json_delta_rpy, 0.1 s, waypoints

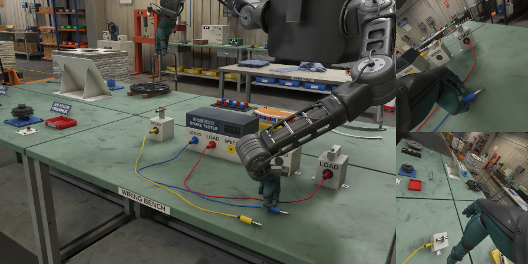R 363 -460 391, 8 3 -100, -42 -91 -6, 96, tips 15 -12 123, 21 106 124, 4 106 125, -13 107 122. L 458 220 22, -3 4 -100, 93 37 -1, 24, tips 15 -27 125, 23 -66 126, 6 -66 125, -10 -40 67. Base. Camera 1196 766 536, -61 -72 -32, -77 64 1

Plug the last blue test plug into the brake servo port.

{"right": {"position": {"x": 0.1, "y": 0.2, "z": 0.3}}, "left": {"position": {"x": 0.7, "y": 0.8, "z": -7.0}, "rotation": {"roll": 0.1, "pitch": -0.2, "yaw": 0.0}, "thumb": {"thumb_x": 0.2, "thumb_y": 0.0, "thumb_z": 0.1}, "index": {"index_x": -0.1, "index_y": 0.0, "index_z": 0.1}, "middle": {"middle_x": 0.0, "middle_y": -0.2, "middle_z": 0.1}, "ring": {"ring_x": 0.0, "ring_y": 0.0, "ring_z": 0.1}}, "base": {"forward": 0.2, "left": 0.0, "turn_left": 0.0}}
